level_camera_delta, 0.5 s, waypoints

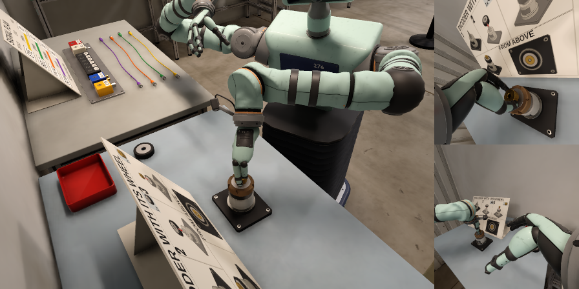R -32 350 803, 49 62 -61, -72 -10 -68, 81, tips 13 -10 103, 18 89 104, 3 90 105. L 20 513 483, -1 100 1, 12 0 99, 13, tips 13 -22 104, 13 -58 105, 5 -37 53. Base. Camera 619, -4 65 76, 100 6 0

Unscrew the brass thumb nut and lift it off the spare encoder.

R500500500500500500500 L500500499499440499487t501490498i501511497m500500501 B500500500
